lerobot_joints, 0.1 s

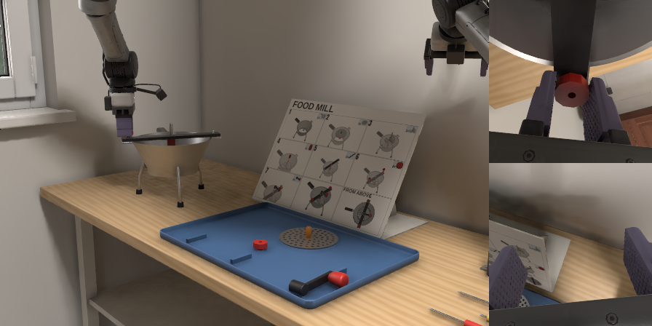R joints -2 16 -34 138 -15 -90 34, 385 -132 377, 72 -1 -70, -1 -100 0, 94. L joints 40 70 -81 56 100 -49 -79, 372 682 191, 0 -1 -100, -87 -49 1, 29. Torso joints 774. Base. Camera -881 -168 447, 90 37 -23, 37 -93 0
{"right_j1.pos": -1.7, "right_j2.pos": 15.6, "right_j3.pos": -33.6, "right_j4.pos": 138.1, "right_j5.pos": -15.3, "right_j6.pos": -90.5, "right_j7.pos": 34.0, "right_grip.pos": 100, "left_j1.pos": 40.2, "left_j2.pos": 69.7, "left_j3.pos": -81.4, "left_j4.pos": 56.1, "left_j5.pos": 99.6, "left_j6.pos": -49.4, "left_j7.pos": -79.1, "left_grip.pos": 31, "t1.pos": 773.9, "forward.pos": 0.0, "left.pos": 0.0, "turn_left.pos": 0.0}

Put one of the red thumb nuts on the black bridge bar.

{"right_j1.pos": -1.7, "right_j2.pos": 15.6, "right_j3.pos": -33.6, "right_j4.pos": 138.1, "right_j5.pos": -15.3, "right_j6.pos": -90.5, "right_j7.pos": 34.0, "right_grip.pos": 100, "left_j1.pos": 39.4, "left_j2.pos": 69.2, "left_j3.pos": -79.8, "left_j4.pos": 55.3, "left_j5.pos": 98.8, "left_j6.pos": -50.1, "left_j7.pos": -98.2, "left_grip.pos": 0, "t1.pos": 773.8, "forward.pos": 0.0, "left.pos": 0.0, "turn_left.pos": 0.0}
